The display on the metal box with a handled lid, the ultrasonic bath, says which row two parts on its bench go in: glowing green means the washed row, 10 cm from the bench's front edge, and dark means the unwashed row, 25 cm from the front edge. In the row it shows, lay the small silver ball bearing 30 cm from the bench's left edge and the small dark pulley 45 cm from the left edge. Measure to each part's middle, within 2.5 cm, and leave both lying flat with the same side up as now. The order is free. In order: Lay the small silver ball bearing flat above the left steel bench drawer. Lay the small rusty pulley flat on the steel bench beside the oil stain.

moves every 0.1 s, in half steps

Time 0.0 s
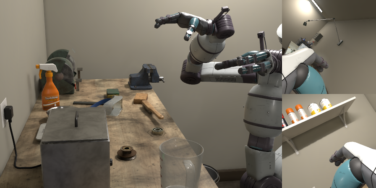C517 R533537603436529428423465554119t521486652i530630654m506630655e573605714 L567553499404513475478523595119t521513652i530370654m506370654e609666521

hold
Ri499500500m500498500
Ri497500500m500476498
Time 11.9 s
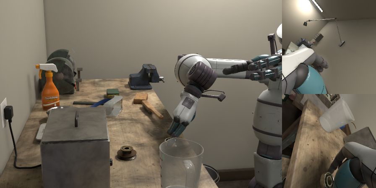C517 R531627535466593515462501408023t521529653i522590655m509556579e561589667 L569553482404513475478523595119t521514652i530370654m506370654e614668513

R498502399498484502500e502504415
R498506411498486500500e505504424
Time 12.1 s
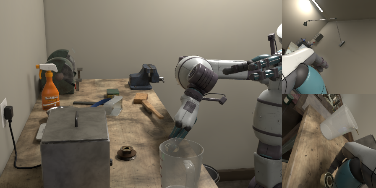C517 R531627526465593514466501406023t521529653i522590655m509556579e561589657 L569553482404513475478523595119t521514652i530370654m506370654e614667513

R498514425498490500500
R496522455
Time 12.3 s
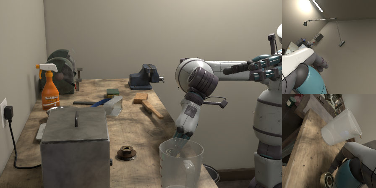C517 R531629518465593512469501405023t521529653i522590655m509556579e562590650 L569553482404513475478523595119t521514652i530370654m506370654e614668513

R498528484
R498526500
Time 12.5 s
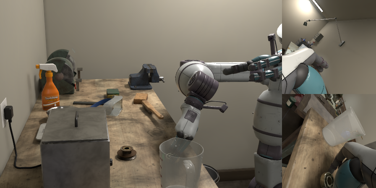C517 R531632515465593512470501405023t521529653i522590655m509556579e562592648 L569553482404513475479523595119t521514652i530370654m506370654e614668513

R500520502
hold
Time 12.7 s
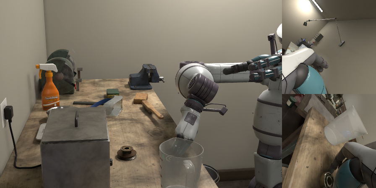C517 R531634515464593511470500405024t521528653i522589655m509556579e562593648 L569553482404513475479523595119t521514652i530370654m506370654e614668513

hold
R500504500t501510498i502489498
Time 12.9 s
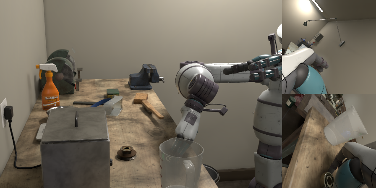C517 R531634515464593511470500405024t521528653i522589655m509556579e562593648 L569553482404513475479523595119t521514652i530370654m506370654e614668513

Rt500503500i500496500
Rt500499500i500501500
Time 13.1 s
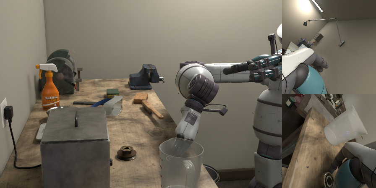C517 R531634515464593511470500405025t521527653i522590655m509556579e562593648 L569553482404513475479523595119t521514652i530370654m506370654e614668513

hold
R498504500i500501500
Rt500500499i500502500
Rt500498500i499504500
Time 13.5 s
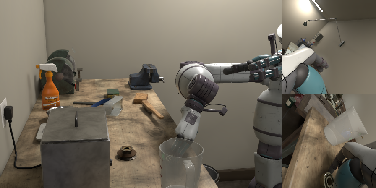C517 R531634515464593511470500405027t521526653i522590655m509556579e562594648 L569553482404513475479523595119t521514652i530370654m506370654e614668513

Rt500494500i499508500m500499504
Ri499508500m500499508
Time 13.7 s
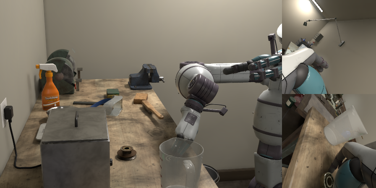C517 R531634515464593511470500405028t521525653i522591654m509556579e562594648 L569553482404513475479523595119t521514652i530370654m506370654e614668513

R500504500i499507500m500498509
R500500500i500505500m500500507
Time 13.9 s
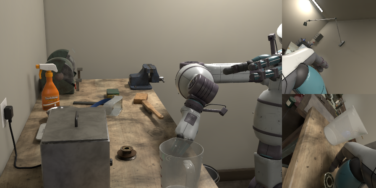C517 R531634515464593511470500405034t521521653i521596654m509554585e562594648 L569553482404513475479523595119t521514652i530370654m506370654e614668513

R500492500t500496500i500508500m500500505
R496478499t500492500i500509500m500501504
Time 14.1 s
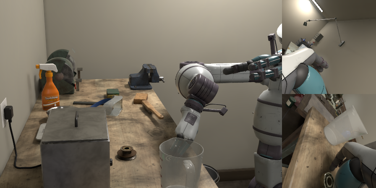C517 R531634515464593511470500405036t521520653i521600654m509554589e562593648 L569553482404513475479523595119t521514652i530370654m506370654e614668513

R492456503t500490500i500507500e500470498
R479442507t500490500i500506500e500464500
